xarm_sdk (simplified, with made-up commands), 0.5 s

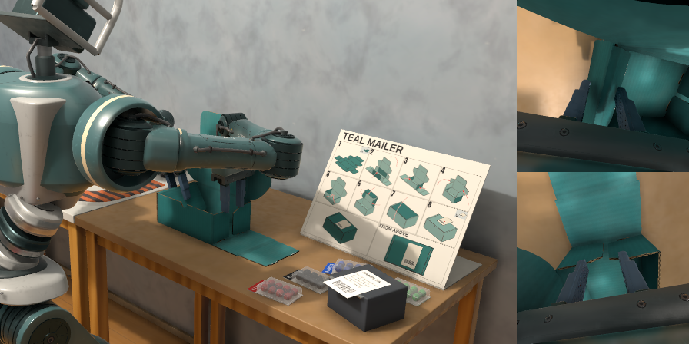R 473 -106 91, 2 0 -100, -100 0 -2, 44. L 481 96 63, 13 -25 -96, -3 -97 25, 36. Base. Camera -687 -1159 684, 73 61 -31, 65 -76 4
right.set_servo_cartesian([472.7, -106.2, 91.2, -178.6, -0.1, -89.9])
right.set_gripper_position(338)
left.set_servo_cartesian([481.0, 95.6, 63.0, 165.5, -7.7, 0.5])
left.set_gripper_position(280)
base.move(0.0, 0.0, 0.0)

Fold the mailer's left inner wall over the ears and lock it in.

right.set_servo_cartesian([472.3, -107.0, 82.6, -179.2, -0.3, -89.6])
right.set_gripper_position(342)
left.set_servo_cartesian([490.4, 96.9, 28.0, 179.9, -15.1, -1.5])
left.set_gripper_position(262)
base.move(0.1, 0.0, 0.0)
